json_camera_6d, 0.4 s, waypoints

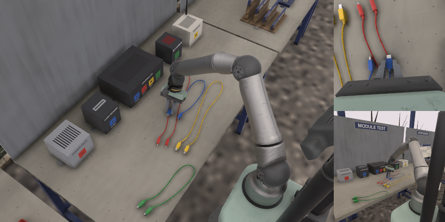R 16 -4 1512, -15 80 58, -88 -38 29, 18. Camera 1217, 1 -61 -79
{"arm": {"position": [0.016, -0.004, 1.512], "rotation": [-0.452, 0.466, -0.761, -0.879, -0.380, 0.289], "gripper": 0.018}}

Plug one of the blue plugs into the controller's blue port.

{"arm": {"position": [0.007, -0.008, 1.507], "rotation": [-0.452, 0.467, -0.761, -0.879, -0.380, 0.288], "gripper": 0.015}}
